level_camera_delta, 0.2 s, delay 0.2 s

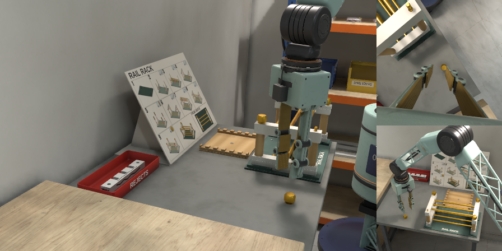R 262 421 957, 0 100 1, 41 1 -91, 45. Base. Camera 1316, 1 32 95, 100 -3 0

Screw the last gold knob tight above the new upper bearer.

R505536480499465500501 B500500500
